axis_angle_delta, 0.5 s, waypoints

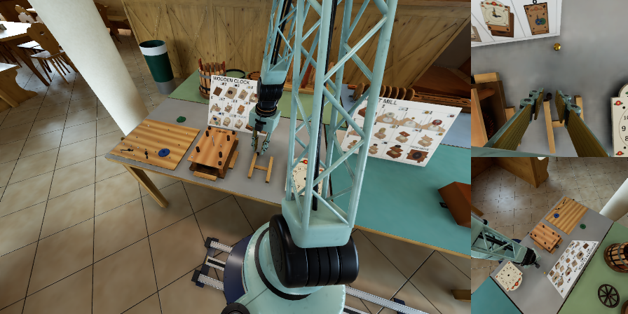R 492 -232 33, 0 0 -100, -88 -48 0, 33. Base. Head -30 50. Camera 47 172 671, 55 -32 -77, -50 -87 0

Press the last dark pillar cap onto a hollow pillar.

position: 0.0 0.0 -1.4; rotation: -0.52 -0.85 -0.02 0.2
base: 0.0 0.0 0.0
